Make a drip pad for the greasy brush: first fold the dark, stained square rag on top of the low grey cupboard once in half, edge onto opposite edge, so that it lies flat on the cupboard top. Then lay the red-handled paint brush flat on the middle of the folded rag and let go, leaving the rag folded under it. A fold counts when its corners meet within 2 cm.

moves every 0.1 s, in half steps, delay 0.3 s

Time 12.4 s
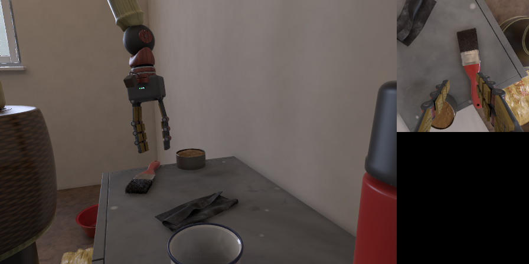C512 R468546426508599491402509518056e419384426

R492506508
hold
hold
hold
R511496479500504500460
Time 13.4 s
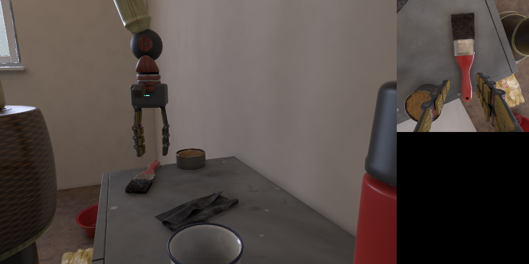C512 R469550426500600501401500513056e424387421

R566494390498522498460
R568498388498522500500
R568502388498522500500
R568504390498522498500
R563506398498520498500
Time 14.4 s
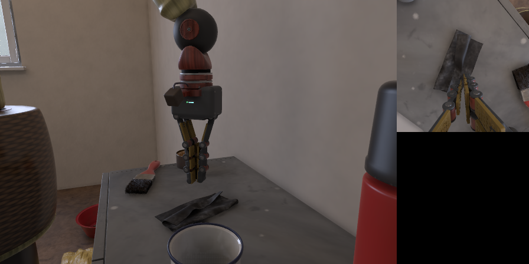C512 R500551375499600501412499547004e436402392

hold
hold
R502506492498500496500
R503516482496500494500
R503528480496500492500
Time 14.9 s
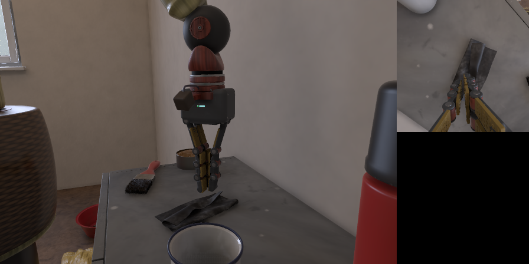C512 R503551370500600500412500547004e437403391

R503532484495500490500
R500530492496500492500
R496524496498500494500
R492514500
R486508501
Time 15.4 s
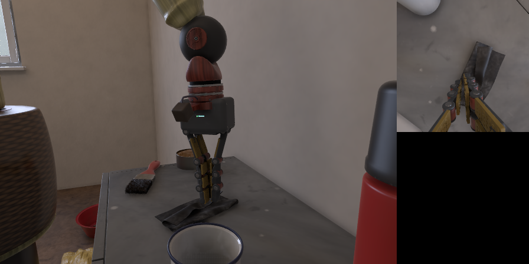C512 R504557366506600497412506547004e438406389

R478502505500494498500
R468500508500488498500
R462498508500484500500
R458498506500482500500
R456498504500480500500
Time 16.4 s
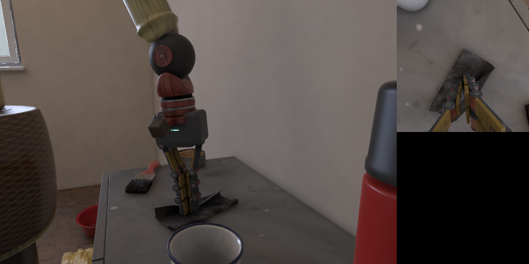C512 R492561369509600497405509530004e434402388

R461488514502486506500
R465480518502490506500
R471466526500492508500
R480454531500494508500
R486448535500494508500
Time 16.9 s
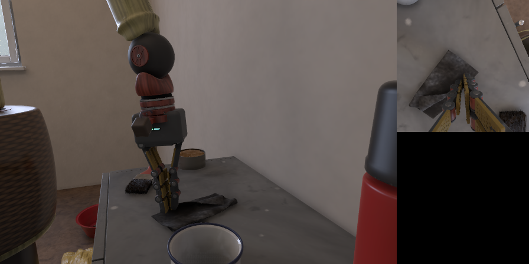C512 R482560371506600499402506516004e430398389

R488452533502496506500
R491470523
hold
R498498500500500502500
hold
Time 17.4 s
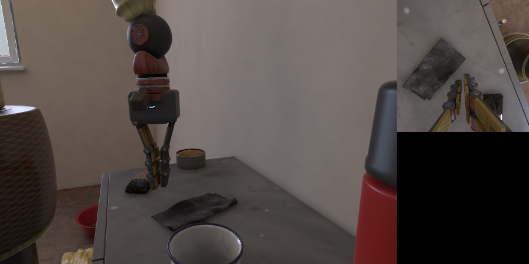C512 R478550379501600500401501512004e425391395

hold
hold
R491486523
R485478547500500500511
R476472573500498500500
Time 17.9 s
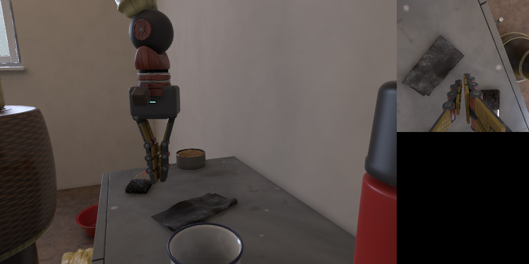C512 R478550380500600500401500512004e425391395

R471474590500498500532
R468480602
R466486610502500500540
R464494612502498500540
R466502608502498500537
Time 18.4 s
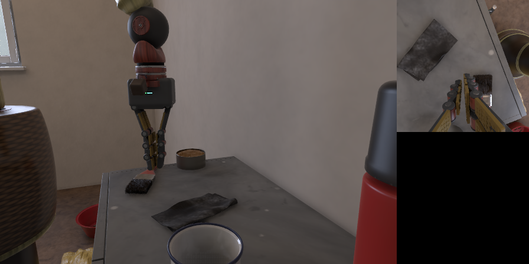C512 R474545395500600499401500511008e420385407

R469512598
R472520582
R479524559
R486524539
R493514518
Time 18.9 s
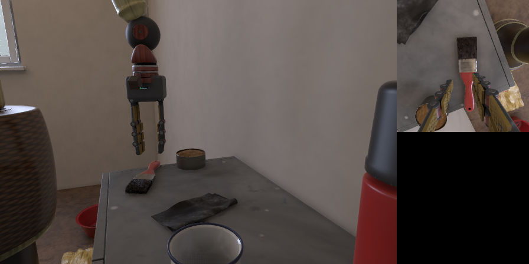C512 R466546422500600499401500510050e419384421

hold
hold
hold
R498498500
hold
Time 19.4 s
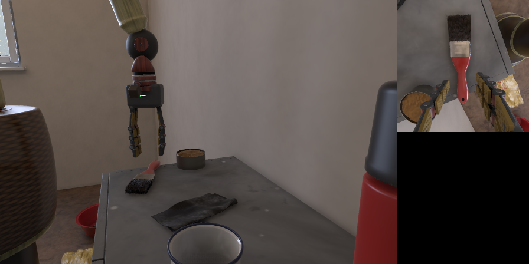C512 R464550429500600500400500510056e421386424

hold
hold
R498498500
hold
hold
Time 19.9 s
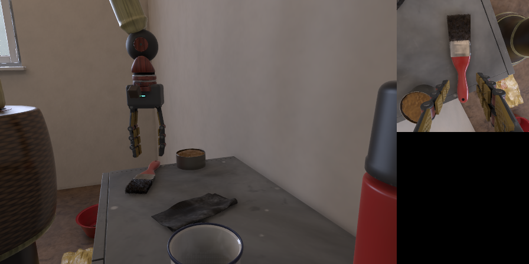C512 R464550429500600500401500510056e421386424

hold
R498512498
R498528498
R498540498
R498540500
R498534500
R496526500
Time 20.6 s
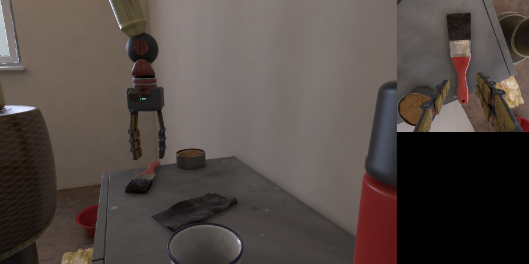C512 R464553429500600500401500510056e423388425

R498512498
R496502498
hold
hold
hold
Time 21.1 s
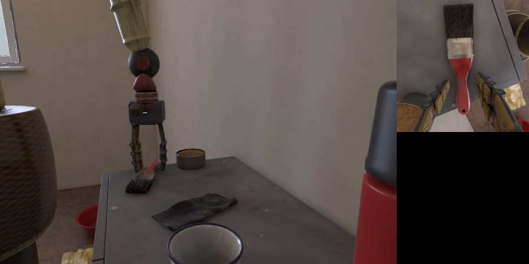C512 R465562429500600500400500510056e429394425

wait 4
R498496498500498500460
R498496498500498500460
R498496498500500500460
hold
R498496500
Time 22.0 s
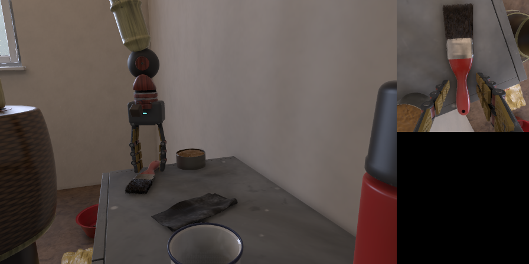C512 R464562429500600500400500509056e429394425

R498496500500500500460
R498496500500500500460
R496496500500500500466
hold
hold
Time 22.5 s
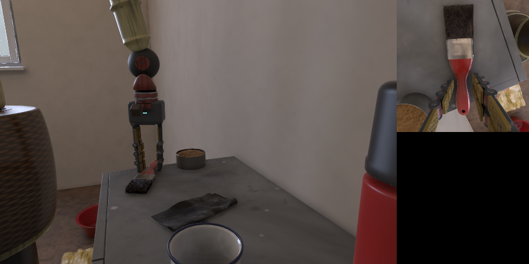C512 R464562429500600500400500510030e429394425

R498498498
hold
R502486494
R507464488
R524448469500508498500
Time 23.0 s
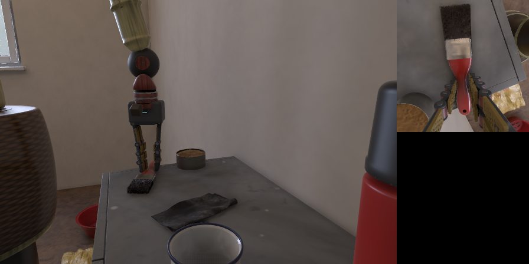C512 R464562429500600500400500510025e429394425

R541444446500520500500
R558458425500534500500
R575476410500542500500
R579492402498548500500
R581498399498548500500
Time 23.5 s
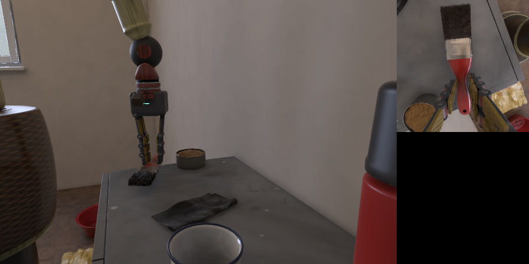C512 R469554423500600500401500515025e425390421

R579496400498548498500
R579496402498548498500
R575502406498548498500
R568512416498544498500
R552522433498534498500
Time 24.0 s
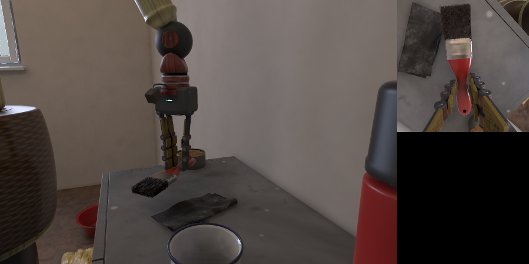C512 R490551397499600501417499556025e432396404

R537524452498518498500
R521520473
hold
R498500498
hold
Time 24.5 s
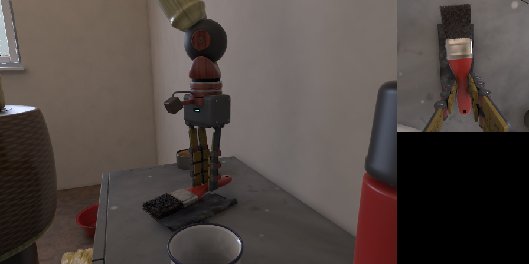C512 R504556379500600501436499577025e439406395

hold
hold
R498500500500502500500
R496504500500506500500
R496508500500506500500
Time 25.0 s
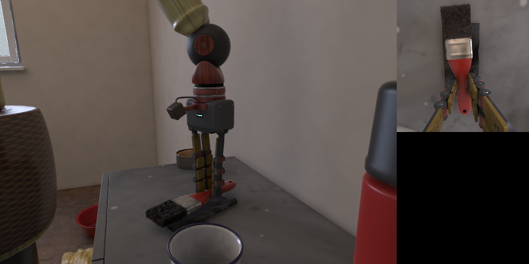C512 R505557379500600500436500576025e440407395

R498508500500506500500
R498506498
R498508498
R498508498
R498508500
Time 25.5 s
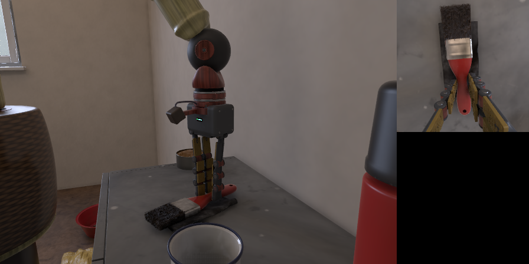C512 R505559379500600500439500579025e441408395

R498508500
R498496500
hold
hold
hold
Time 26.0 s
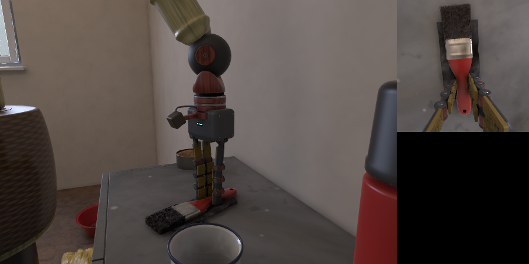C512 R505561379500600500439500579025e442410395

R496496500
hold
hold
hold
R498496500500500500525
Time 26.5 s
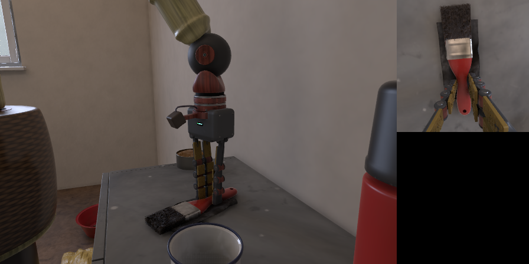C512 R505561379500600500439500579025e441409395

R496494500
R496476500
R496452498
R496424498
R490408501
R482398503
R476396503
R472404504
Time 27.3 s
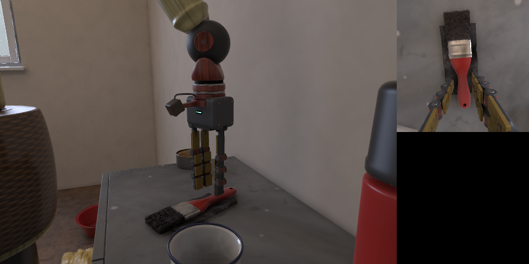C512 R504551379500600500439500579047e435401396

R474414503
R478432503
R484450503
R488474503
R494488500
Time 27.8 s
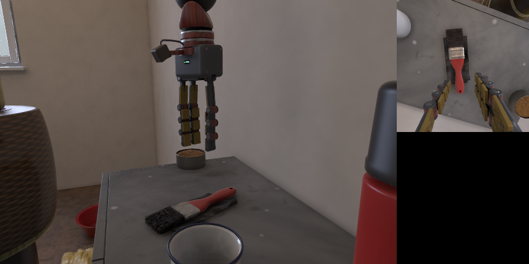C512 R499528380501600500439500579050e422387399

hold
hold
hold
hold
hold
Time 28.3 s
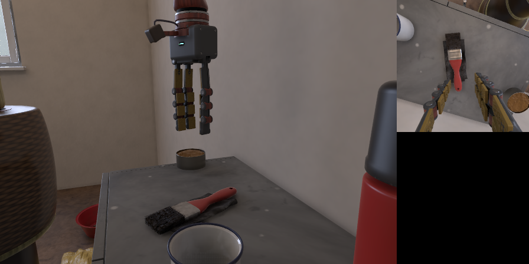C512 R497524380500600500439500579050e420385400

hold
hold
hold
hold
hold
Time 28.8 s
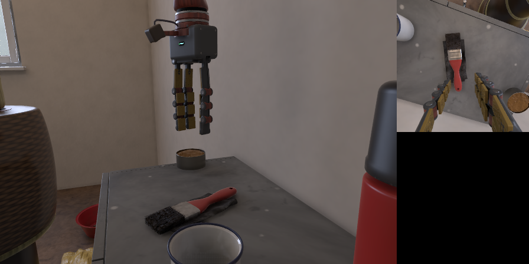C512 R497524380500600500439500579050e420385400

hold
hold
hold
hold
hold
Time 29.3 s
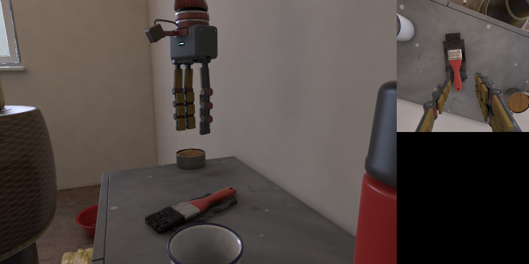C512 R497524380500600500439500579050e420385400

done
